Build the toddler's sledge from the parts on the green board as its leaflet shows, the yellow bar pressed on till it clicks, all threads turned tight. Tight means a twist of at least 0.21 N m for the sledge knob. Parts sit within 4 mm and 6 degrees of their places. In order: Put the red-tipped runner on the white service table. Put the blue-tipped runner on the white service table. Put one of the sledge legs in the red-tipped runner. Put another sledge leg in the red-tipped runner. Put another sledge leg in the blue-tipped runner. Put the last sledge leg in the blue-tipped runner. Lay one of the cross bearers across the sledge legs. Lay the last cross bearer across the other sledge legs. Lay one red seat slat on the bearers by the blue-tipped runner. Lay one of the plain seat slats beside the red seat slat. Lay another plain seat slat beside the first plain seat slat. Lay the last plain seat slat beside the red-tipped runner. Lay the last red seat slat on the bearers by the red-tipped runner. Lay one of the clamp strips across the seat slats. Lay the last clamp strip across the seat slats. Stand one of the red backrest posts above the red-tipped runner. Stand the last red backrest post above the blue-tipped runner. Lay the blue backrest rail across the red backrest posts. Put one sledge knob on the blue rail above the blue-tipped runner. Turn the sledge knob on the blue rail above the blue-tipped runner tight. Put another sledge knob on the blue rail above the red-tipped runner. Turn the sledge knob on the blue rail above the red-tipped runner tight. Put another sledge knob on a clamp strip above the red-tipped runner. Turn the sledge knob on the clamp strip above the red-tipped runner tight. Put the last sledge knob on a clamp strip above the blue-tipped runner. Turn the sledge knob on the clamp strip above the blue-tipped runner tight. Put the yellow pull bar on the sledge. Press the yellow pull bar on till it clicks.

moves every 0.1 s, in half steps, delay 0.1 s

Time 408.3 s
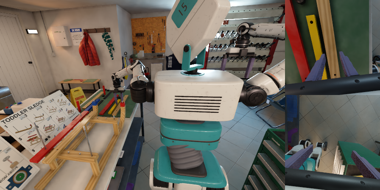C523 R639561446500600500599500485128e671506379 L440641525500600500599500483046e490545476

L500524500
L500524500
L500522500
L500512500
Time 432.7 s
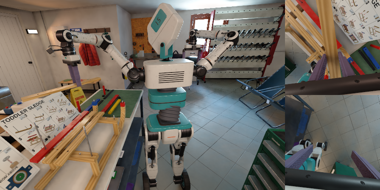C523 R611561560500600500600500509128e658507503 L401560434500600501421499561037e433504503

L529514407497446500500e472510435
L526542415497448500500e472516443
L522570428497456500500e461534454
L515578455497474500500e456548475
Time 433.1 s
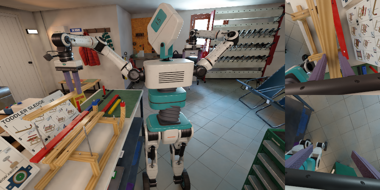C523 R611561560500600500600500509128e658506503 L408567415500600501403500524037e427506488

L506568483497490500500e469538494
L501538496
L500510500
hold
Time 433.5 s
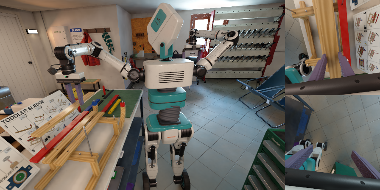C523 R611561560500600500600500509128e658506503 L409579410500600500401500516037e420513484

hold
L518520499e486522500
L540544495e475536500
L555566491e469548494
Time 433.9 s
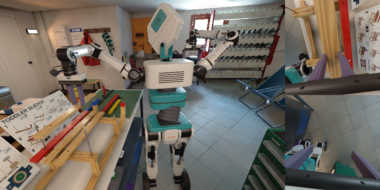C523 R611561560500600500600500509128e658507503 L412582410500600500401500516037e419515485

L565578489e461570485
L565576489e462578478
L557566492e471570476
L541548493e479556479
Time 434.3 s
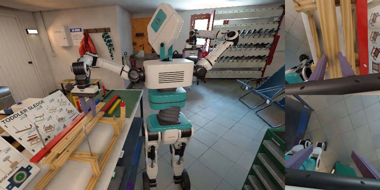C523 R611561560500600500600500509128e658507503 L425598408500600500401500516037e411529482

L526530495e489534486
L517522497e494522489
L514520500e494522491
L513518499e494524491
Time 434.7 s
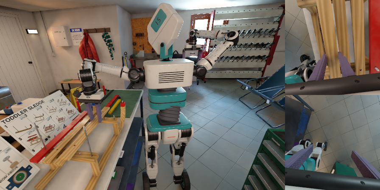C523 R611561560500600500600500509128e658507503 L431606407500600500401500516037e408538478

L511520497500498500500
L510520499
L507518499
L504512499
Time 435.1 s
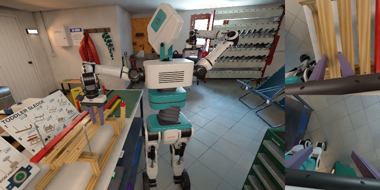C523 R611561560500600500600500509128e658506503 L433610406500600501401500515037e407542477

hold
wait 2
L500500500
L500502500500502500500
L500502500
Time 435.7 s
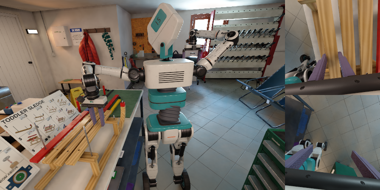C523 R611561560500600500600500509128e658506503 L434612406500600501401500516037e407543476

L500504500
L500506500
L500508500e499506501
L500508500e497512500
